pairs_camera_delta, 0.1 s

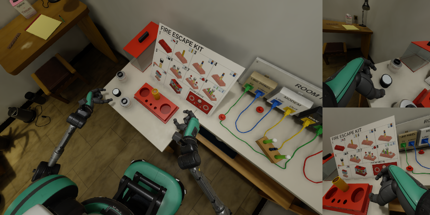R 90 41 674, -41 -35 84, 76 -64 11, 28, tips 15 17 124, 15 76 125, 6 43 74, -10 41 66, -21 39 60. L -306 -72 811, 67 -24 70, 60 72 -34, 42, tips 15 -7 124, 15 -86 126, 6 -44 74, -10 -40 66, -21 -39 59. Base. Camera 754, -13 -33 -94

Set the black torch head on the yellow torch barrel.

R: position x=+0 y=+0 z=+0 grip=+1 thumb thumb_x=+0 thumb_y=+0 thumb_z=+0 middle middle_x=+0 middle_y=+0 middle_z=-1 ring ring_x=+0 ring_y=+0 ring_z=-1 little little_x=-1 little_y=+0 little_z=+0 | L: position x=+13 y=-5 z=+11 grip=-3 thumb thumb_x=+0 thumb_y=-4 thumb_z=+0 index index_x=+0 index_y=+2 index_z=+0 middle middle_x=+0 middle_y=+0 middle_z=+0 ring ring_x=+0 ring_y=+0 ring_z=+0 little little_x=+0 little_y=+0 little_z=+0
